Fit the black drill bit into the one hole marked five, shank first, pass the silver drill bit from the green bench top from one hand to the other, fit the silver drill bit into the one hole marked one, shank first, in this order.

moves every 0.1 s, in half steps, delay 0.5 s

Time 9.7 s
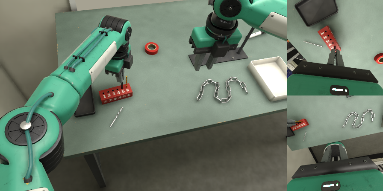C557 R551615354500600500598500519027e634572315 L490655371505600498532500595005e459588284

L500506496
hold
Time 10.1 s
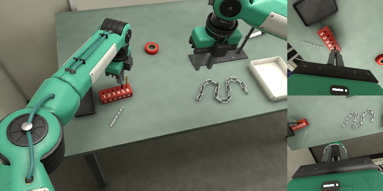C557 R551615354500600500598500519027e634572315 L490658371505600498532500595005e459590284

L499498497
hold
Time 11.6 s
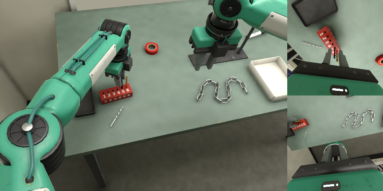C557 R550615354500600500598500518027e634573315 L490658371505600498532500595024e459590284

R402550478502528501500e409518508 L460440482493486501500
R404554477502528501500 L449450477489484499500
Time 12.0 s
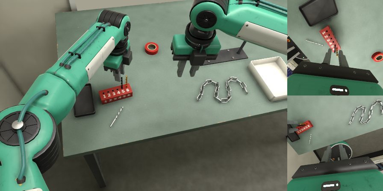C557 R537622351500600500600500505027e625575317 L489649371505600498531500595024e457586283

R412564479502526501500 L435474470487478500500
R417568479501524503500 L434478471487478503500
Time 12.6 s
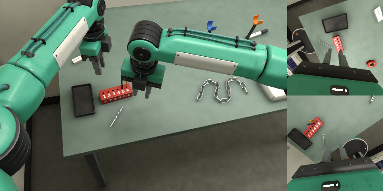C557 R506640344501600501596499473027e597582318 L473634364507599489514510598024e448578279

R482564496 L461490480492486503500
R495546497501502503500 L474492485494490504500
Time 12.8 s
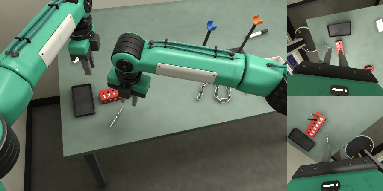C557 R495650341501600501593499463027e584589315 L464632360507598484504516599024e443576277

R499528497 L486494488496494503500
L495496493497498501500
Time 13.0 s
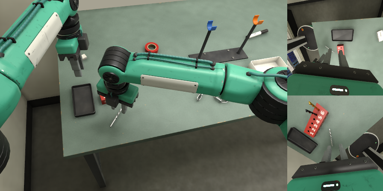C557 R488659339502600501590499457027e576594312 L457631357508598480496521598024e440576275

hold
hold
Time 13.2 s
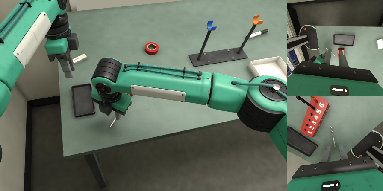C557 R486667339502600501589499455027e573597311 L452630355509597477490524597024e439576274

hold
hold
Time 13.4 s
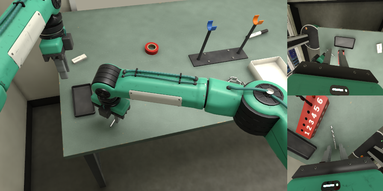C557 R485670339501600501589500454027e573599310 L450629354509597476488525596024e439576274

R504498497
R505498498 L505498498
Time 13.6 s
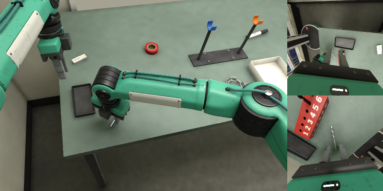C557 R485671339501600501589500454027e573600310 L449629354509596475488526596024e438576274

hold
hold
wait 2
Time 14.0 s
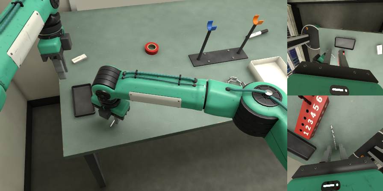C557 R485671339501600501589500455027e573600310 L449629354509596475488526596024e439576274

R503502499
R503506499
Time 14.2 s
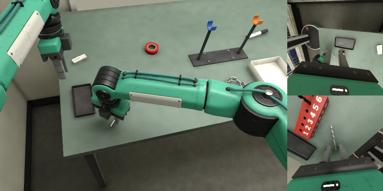C557 R485671339501600501589500455027e573600310 L450629354509596475488526596024e439576274

R502508496500498500500
R502508496
R501508498500498500500
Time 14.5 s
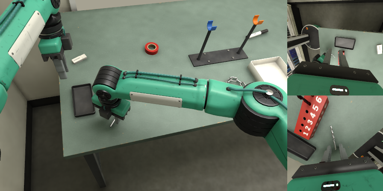C557 R486671339501600501589500455027e573600310 L450629354509596475488526596024e439576274

R501508498500496500500
R502508496 L504498496
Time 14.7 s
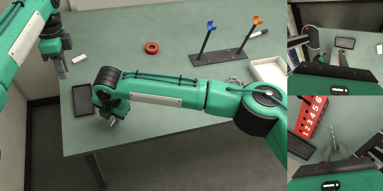C557 R486672339501600501589500455027e573600310 L450629354509596475488526596024e439576274

R504506497
R503504499
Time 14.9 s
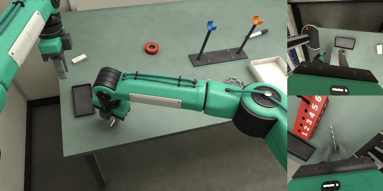C557 R485673339501600501589500455027e573601310 L450629354509596475488526596024e439576274

R503504499
R504504497
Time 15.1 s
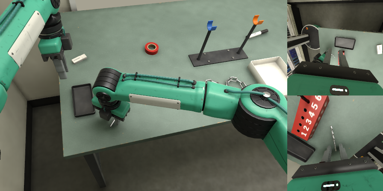C557 R485673339501600501590500456027e572601310 L450629354509596475488526596024e439576274

R503504499
R503504499
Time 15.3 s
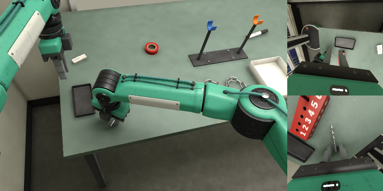C557 R485675339501600501590500457027e572602310 L450629354509596475488526596024e439576274

R503504499
R504504497
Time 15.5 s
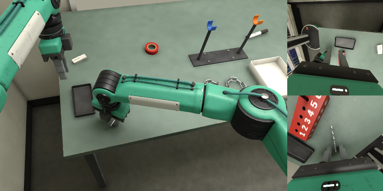C557 R485675339501600501590500457027e572603309 L450629354509596475488526596024e439576274

R503498499
hold
